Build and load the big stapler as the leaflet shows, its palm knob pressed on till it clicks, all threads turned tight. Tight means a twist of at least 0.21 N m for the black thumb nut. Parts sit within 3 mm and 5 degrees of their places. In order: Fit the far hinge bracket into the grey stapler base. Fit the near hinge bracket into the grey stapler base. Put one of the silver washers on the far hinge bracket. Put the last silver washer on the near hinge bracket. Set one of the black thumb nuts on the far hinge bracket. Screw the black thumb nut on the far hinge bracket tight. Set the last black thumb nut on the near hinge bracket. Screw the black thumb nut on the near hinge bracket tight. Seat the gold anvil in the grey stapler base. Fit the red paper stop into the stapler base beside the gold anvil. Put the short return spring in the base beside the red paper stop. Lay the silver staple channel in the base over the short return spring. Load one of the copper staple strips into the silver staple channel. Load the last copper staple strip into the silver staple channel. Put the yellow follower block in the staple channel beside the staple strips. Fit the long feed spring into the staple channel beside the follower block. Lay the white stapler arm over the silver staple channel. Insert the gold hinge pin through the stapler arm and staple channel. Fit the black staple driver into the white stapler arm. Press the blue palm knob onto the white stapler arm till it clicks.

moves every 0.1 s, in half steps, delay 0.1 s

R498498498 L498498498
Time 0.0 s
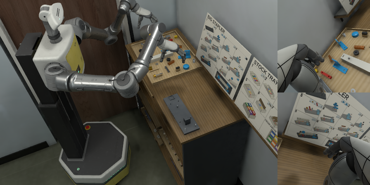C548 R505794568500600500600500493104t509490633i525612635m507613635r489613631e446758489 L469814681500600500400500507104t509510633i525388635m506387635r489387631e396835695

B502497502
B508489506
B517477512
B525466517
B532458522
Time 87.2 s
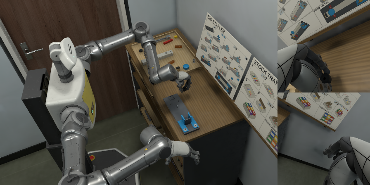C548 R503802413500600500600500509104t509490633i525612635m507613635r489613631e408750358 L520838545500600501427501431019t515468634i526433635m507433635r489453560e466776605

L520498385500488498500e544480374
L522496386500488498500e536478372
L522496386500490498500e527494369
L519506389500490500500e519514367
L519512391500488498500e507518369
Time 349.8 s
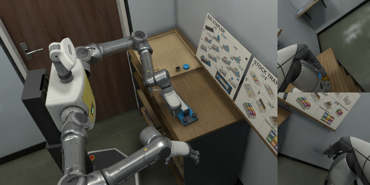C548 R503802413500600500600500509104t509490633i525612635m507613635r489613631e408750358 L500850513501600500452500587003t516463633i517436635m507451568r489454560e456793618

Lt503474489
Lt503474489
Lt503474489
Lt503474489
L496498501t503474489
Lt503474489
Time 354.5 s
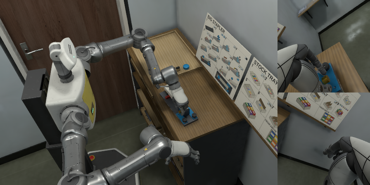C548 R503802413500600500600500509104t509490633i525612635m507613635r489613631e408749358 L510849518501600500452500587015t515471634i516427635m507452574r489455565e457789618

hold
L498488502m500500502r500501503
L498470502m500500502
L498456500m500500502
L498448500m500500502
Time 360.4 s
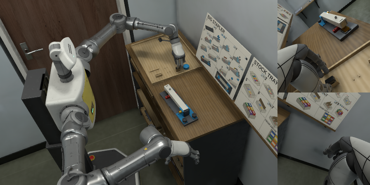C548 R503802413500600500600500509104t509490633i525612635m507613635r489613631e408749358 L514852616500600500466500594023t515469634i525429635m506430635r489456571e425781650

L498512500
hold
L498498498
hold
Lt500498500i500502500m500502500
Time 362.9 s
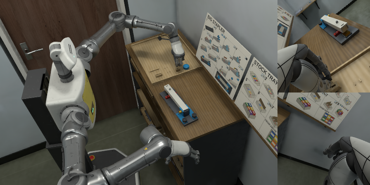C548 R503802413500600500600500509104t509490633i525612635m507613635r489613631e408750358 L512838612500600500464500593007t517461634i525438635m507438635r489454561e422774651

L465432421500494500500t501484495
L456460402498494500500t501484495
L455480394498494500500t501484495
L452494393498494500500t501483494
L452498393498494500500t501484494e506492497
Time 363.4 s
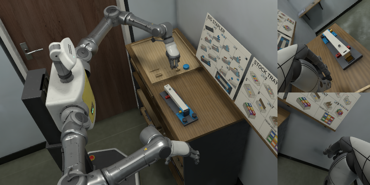C548 R503802413500600500600500509104t509490633i525612635m507613635r489613631e408750358 L503831590500600501460499592007t517461634i525438635m507438635r489454560e418768653

L453500395498494500500t501484494e513492494
L454502401t501484494
L464512425500498500500t501484495
L478524455500498500500t501484495
L491528481498498500500t501484495
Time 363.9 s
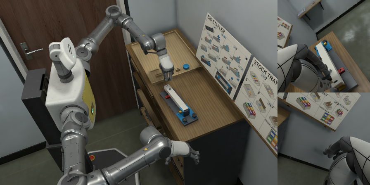C548 R503802413500600500600500509104t509490633i525612635m507613635r489613631e408749358 L493834568500600501456499590007t517461634i525438635m507438635r489454560e422768651

L495524497t501484494
Lt501484494
Lt501484494
L498498500t501484495
Lt501484495
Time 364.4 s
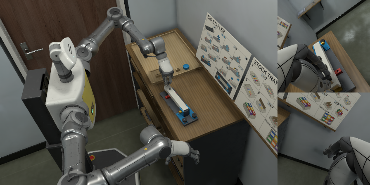C548 R503802413500600500600500509104t509490633i525612635m507613635r489613631e408749358 L493837568500600500456500590007t517461634i525438635m507438635r489454560e422770651

Lt501484495
L498500502498502498500t501484494
L498502502t501484494
L499502504497502496500t501484494
L498502502495500497500t501484495
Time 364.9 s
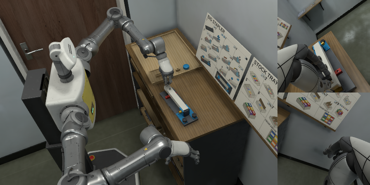C548 R503802413500600500600500509104t509490633i525612635m507613635r489613631e408749358 L493837568501600499457501590007t517461634i525438635m507438635r489454560e422771652

L498500502498500498500t501484495
Lt501484495
Lt501484494
Lt501484494
Lt501484495
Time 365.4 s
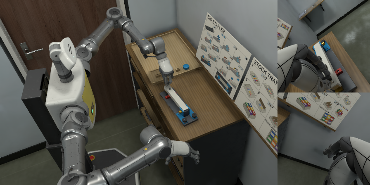C548 R503802413500600500600500509104t509490633i525612635m507613635r489613631e408749358 L494837568501600498457503590007t517461634i525438635m507438635r489454560e421771652

Lt501484495
Lt501484495
Lt501484494
Lt501484494
Lt501484495
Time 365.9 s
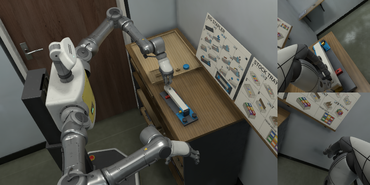C548 R503802413500600500600500509104t509490633i525612635m507613635r489613631e408749358 L494837568501600498457503590007t517461634i525438635m507438635r489454560e421771652

Lt501484495
Lt501484495
Lt501484494
L498500500t501484494
L498502500500500502500t501484495
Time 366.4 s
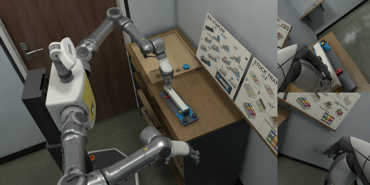C548 R503802413500600500600500509104t509490633i525612635m507613635r489613631e408749358 L494837568501600498457503590007t517461634i525438635m507438635r489454560e421771652

L500504500t501484495
L500504500t501484495
L500504500t501484494
L500504500t501484494
L498506500t501484494
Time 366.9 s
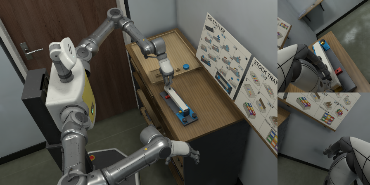C548 R503802413500600500600500509104t509490633i525612635m507613635r489613631e408749358 L494839568501600498457502590007t517461634i525438635m507438635r489454560e422772651

L496508501t501484495
L496510501t501484495
L498510500t501484495
L498510500t501484495
L498510500t501484495
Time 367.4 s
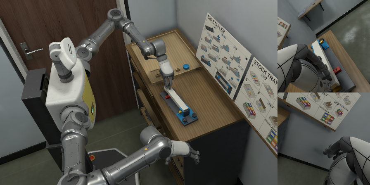C548 R503802413500600500600500509104t509490633i525612635m507613635r489613631e408749358 L494841568500600498457502590007t517461634i525438635m507438635r489454560e422773651

L498508500t501484494
L498506500t501484494
Lt501484494
Lt501484495
Lt501484495
Lt501484495
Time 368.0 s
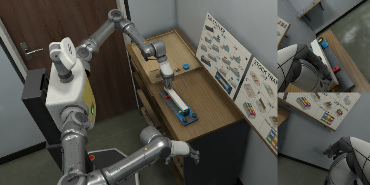C548 R503802413500600500600500509104t509490633i525612635m507613635r489613631e408749358 L494843568500600498457502590007t517461634i525438635m507438635r489454560e422774651

Lt500490497i499505498m500505498
Lt500498500i500501500m500501500
Lt500501500i500499500m500499500
hold
Lt500500499i500499500m500499500
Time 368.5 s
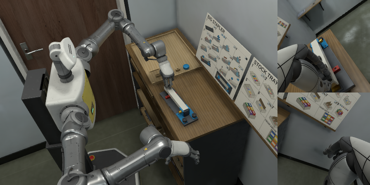C548 R503802413500600500600500509104t509490633i525612635m507613635r489613631e408749358 L494843568501600498457502590010t516463635i525437636m507437636r489454560e422774651

Lt500500499i500499500m500499500
Lt499504500i500496500m500496500
Lt499508500i500493500m500490500r500502504
Lt498510500i500490500m500489500r500503507
Lt498510500i500489500m500489500r500503507
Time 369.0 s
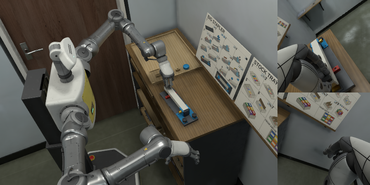C548 R503802413500600500600500509104t509490633i525612635m507613635r489613631e408749358 L494843568500600498457502590026t515471634i525429636m507428636r489456564e422774651

Lt499506500m500494500r500500506
hold
Lr500499503
hold
hold
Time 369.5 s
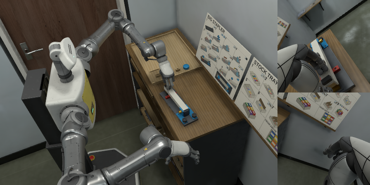C548 R503802413500600500600500509104t509490633i525612635m507613635r489613631e408749358 L494843568500600498457502590039t514477634i525422636m507422636r489456571e422774651

hold
L498488502
L499468506
L504454513500496498500
L513462526500482500500
L519478539500470500500
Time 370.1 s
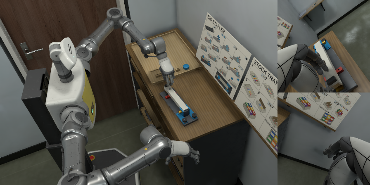C548 R503802413500600500600500509104t509490633i525612635m507613635r489613631e408749358 L495836570501600498453502588039t514477634i525422636m507422636r489456571e420770652

L523490547500464500500
L521494547500462500500e481488507
L522496545500460500500e485494507
L522496543502460500500
L520498543502460500500
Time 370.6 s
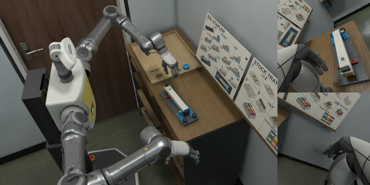C548 R503802413500600500600500509104t509490633i525612635m507613635r489613631e408749358 L502834583501600499424501565039t514477634i525422636m507422636r489456571e415768654

L520500543502462500500
L522498543500462500500
L522498545500462500500
L522500545500460498500
L522498543502460498500
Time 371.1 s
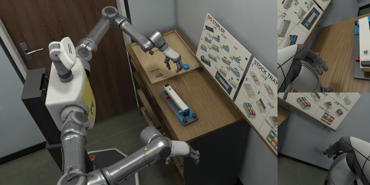C548 R503802413500600500600500509104t509490633i525612635m507613635r489613631e408749358 L508834593501600499408501538039t514477634i525422636m507422636r489456571e413771656

L520498543502462500500
L522498543502462500500
L522500543500462500500
L522500543500462500500
L520502545500460500500e513508496
